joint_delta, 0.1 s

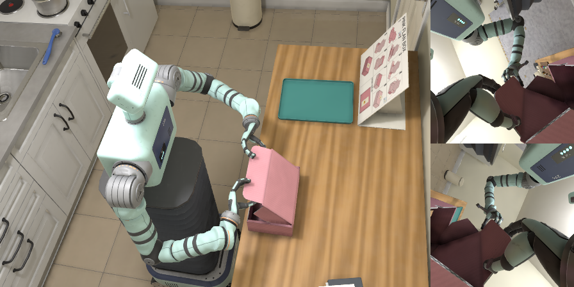R joints 5 16 0 119 122 -79 -101, 394 -93 1083, 72 66 -20, -56 73 40, 56, tips 16 5 105, 17 74 105, 4 73 105. L joints 13 41 -23 119 -70 44 35, 395 68 1083, 70 -68 -20, 58 71 -40, 56, tips 15 -5 105, 17 -74 105, 3 -73 105. Torso joints 340. Base. Camera 601 -829 2454, -22 54 -81, 97 20 -13

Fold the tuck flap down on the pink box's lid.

R484466511475531459355499t494502500i502499500m500500500 L474464511477502546320499t495500500i502502499m500500500 B500500500
